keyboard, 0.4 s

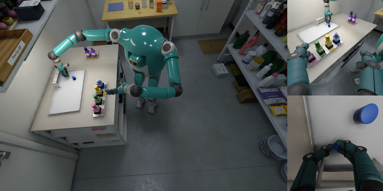R -820 1001 880, 1 100 -6, 23 -6 -97, 6, tips 0 -12 145, 12 10 146, -12 12 147. L -246 776 563, -71 47 53, 63 8 77, 126, tips 0 75 145, 12 -74 147, -12 -74 147. Base. Camera 1874, -4 85 52, 100 5 0

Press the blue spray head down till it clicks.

R> d9 r29 s4 q2 x6
